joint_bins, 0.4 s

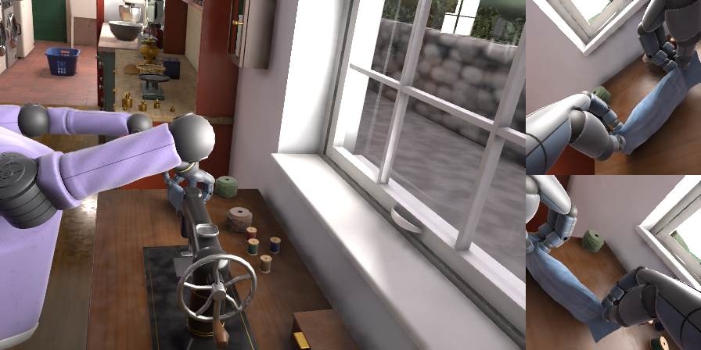R joints -43 138 48 109 64 -60 93, 631 -253 83, 1 0 -100, 95 -31 1, 0, tips 17 33 107, 26 44 108, 7 44 108. L joints 101 -9 -83 53 60 -62 36, 682 -113 77, 1 -1 -100, -87 49 -1, 0, tips 17 -28 105, 26 -41 106, 7 -41 106. Torso joints 172. Camera -313 -987 664, 80 46 -38, 53 -84 12

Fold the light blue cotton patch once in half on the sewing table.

128 124 137 126 133 122 119 0 128 128 128 128 128 128 128 128 128 137 126 121 123 141 131 126 0 128 128 128 128 128 128 128 128 128 127
